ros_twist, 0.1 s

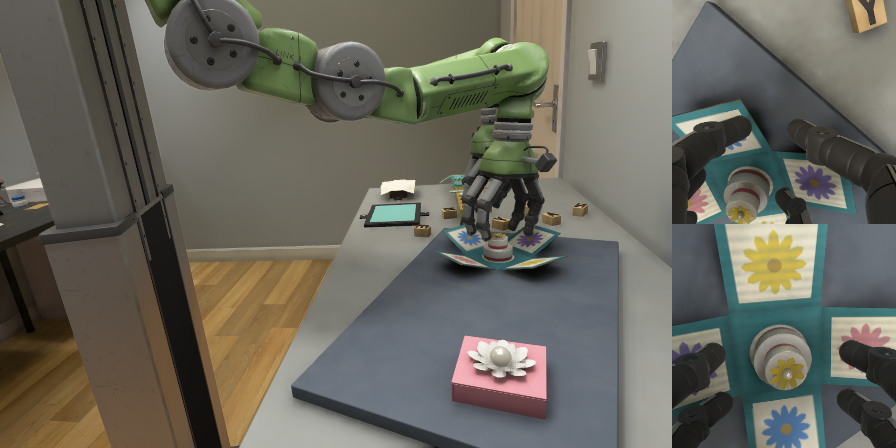R 534 -51 896, -13 -4 -99, -94 -31 14, 73, tips 19 -45 147, 18 44 147, -18 45 147, -18 -44 147. L 566 42 911, -5 -9 -99, 100 7 -6, 23, tips 18 9 147, 18 -29 149, -18 -62 147, -18 62 147. Base. Camera 229 -753 1166, 3 95 -31, 99 -7 -11

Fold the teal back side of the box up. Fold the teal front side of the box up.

right_twist: {linear: {x: -0.094, y: -0.097, z: 0.054}, angular: {x: 0.06, y: -0.48, z: -0.40}}
right_gripper: {position: 0.099}
right_thumb: {thumb_x: -0.010, thumb_y: -0.010, thumb_z: 0.001}
right_index: {index_x: 0.000, index_y: 0.000, index_z: 0.000}
right_middle: {middle_x: 0.000, middle_y: 0.000, middle_z: 0.000}
right_ring: {ring_x: 0.000, ring_y: -0.010, ring_z: 0.002}
left_twist: {linear: {x: 0.044, y: -0.056, z: -0.027}, angular: {x: 0.04, y: -0.04, z: -0.21}}
left_gripper: {position: 0.018}
left_thumb: {thumb_x: 0.000, thumb_y: 0.000, thumb_z: 0.000}
left_index: {index_x: 0.000, index_y: 0.020, index_z: 0.000}
left_middle: {middle_x: 0.000, middle_y: 0.000, middle_z: 0.000}
left_ring: {ring_x: 0.000, ring_y: 0.000, ring_z: 0.000}
cmd_vel: {linear: {x: 0.000, y: 0.000}, angular: {z: 0.00}}
